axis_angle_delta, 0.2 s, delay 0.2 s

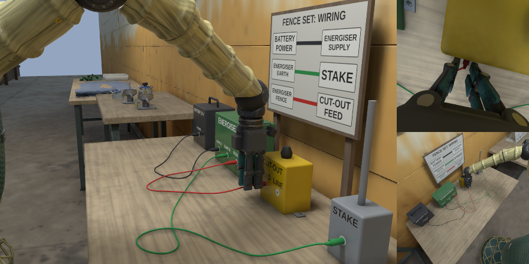R 811 -346 884, 2 -1 -100, -11 -99 0, 24. Base. Camera 337 -1139 1235, 37 90 -23, 93 -38 0

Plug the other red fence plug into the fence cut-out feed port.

position: -0.3 0.0 0.4; gripper: 2.7
base: 0.0 0.0 0.0
